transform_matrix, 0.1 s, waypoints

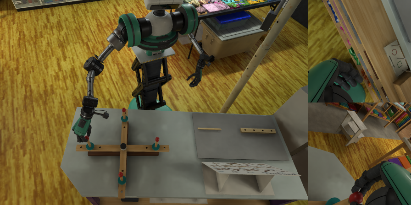R 467 -627 1065, -1 -2 -100, 64 -77 0, 14, tips 15 32 124, 24 60 126, 7 61 125, -10 43 56, -22 41 51. L 224 218 915, 7 -91 -42, -50 -40 77, 52, tips 15 -13 124, 21 -80 125, 4 -81 125, -12 -80 121, -27 -83 110. Base. Camera 1031 -571 2077, -51 31 -80, 42 90 8
right matrix: 0.769 0.639 -0.015 0.467 0.638 -0.769 -0.017 -0.627 -0.023 0.004 -1.000 1.065; gripper: 0.014; thumb: 0.015 0.032 0.124; index: 0.024 0.060 0.126; middle: 0.007 0.061 0.125; ring: -0.010 0.043 0.056; little: -0.022 0.041 0.051
left matrix: 0.863 -0.500 0.071 0.224 -0.155 -0.395 -0.905 0.218 0.481 0.770 -0.419 0.915; gripper: 0.052; thumb: 0.015 -0.013 0.124; index: 0.021 -0.080 0.125; middle: 0.004 -0.081 0.125; ring: -0.012 -0.080 0.121; little: -0.027 -0.083 0.110
base: 0.000 0.000 0.000

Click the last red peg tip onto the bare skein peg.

right matrix: 0.770 0.638 -0.007 0.466 0.638 -0.770 -0.015 -0.628 -0.015 0.007 -1.000 1.061; gripper: 0.002; thumb: 0.017 0.052 0.117; index: 0.022 0.050 0.122; middle: 0.006 0.052 0.121
left matrix: 0.856 -0.511 0.075 0.224 -0.158 -0.398 -0.904 0.218 0.492 0.762 -0.421 0.915; middle: 0.004 -0.082 0.125; ring: -0.012 -0.080 0.122; little: -0.027 -0.082 0.109
base: 0.000 0.001 0.000
